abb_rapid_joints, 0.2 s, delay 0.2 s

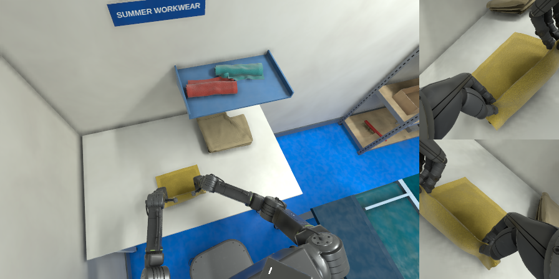R joints 31 8 -51 73 18 -67 50, 517 1 52, -25 15 -96, 97 2 -25, 3, tips 13 25 105, 16 40 105, 3 42 106, -10 38 102, -23 40 92. L joints 23 19 -27 77 27 -68 11, 533 170 53, -26 -3 -96, -95 20 25, 2, tips 11 -26 106, 16 -41 105, 2 -41 106, -11 -38 102, -23 -40 92. Torso joints 870. Base. Camera 232 129 1214, 40 -24 -88, -42 -91 6
T_ROB_R: MoveAbsJ [31.5,8.4,-51.4,73.1,18.2,-66.8,49.5], vmax, fine, tool0;
T_ROB_R: g_MoveTo 3.2;
T_ROB_R: Set_thumb [13.2,25.3,105.1];
T_ROB_R: Set_index [15.9,40.5,104.8];
T_ROB_R: Set_middle [3.5,41.7,105.8];
T_ROB_R: Set_ring [-10.5,38.4,102.2];
T_ROB_R: Set_little [-23.0,40.0,91.9];
T_ROB_L: MoveAbsJ [23.1,19.0,-27.5,77.5,26.8,-67.9,10.9], vmax, fine, tool0;
T_ROB_L: g_MoveTo 2.4;
T_ROB_L: Set_thumb [11.2,-26.1,105.5];
T_ROB_L: Set_index [16.0,-41.1,105.0];
T_ROB_L: Set_middle [2.4,-41.1,105.7];
T_ROB_L: Set_ring [-10.5,-38.5,102.3];
T_ROB_L: Set_little [-22.8,-40.0,92.1];
Set_torso [870.1];
Set_base [0.0,0.0,0.0];

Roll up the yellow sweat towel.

T_ROB_R: MoveAbsJ [35.3,5.2,-49.9,61.9,22.4,-62.9,45.0], vmax, fine, tool0;
T_ROB_R: g_MoveTo 0.0;
T_ROB_R: Set_thumb [14.4,44.2,98.8];
T_ROB_R: Set_index [16.2,31.1,101.2];
T_ROB_R: Set_middle [3.5,37.3,103.3];
T_ROB_R: Set_ring [-10.4,38.2,102.1];
T_ROB_R: Set_little [-22.8,40.1,91.8];
T_ROB_L: MoveAbsJ [28.9,15.8,-28.2,66.1,28.0,-66.0,7.7], vmax, fine, tool0;
T_ROB_L: g_MoveTo 0.0;
T_ROB_L: Set_thumb [14.6,-46.5,99.0];
T_ROB_L: Set_index [16.2,-31.3,101.3];
T_ROB_L: Set_middle [3.4,-35.6,103.0];
T_ROB_L: Set_ring [-10.5,-38.6,102.0];
T_ROB_L: Set_little [-22.7,-40.4,92.1];
Set_base [0.1,-0.2,0.0];
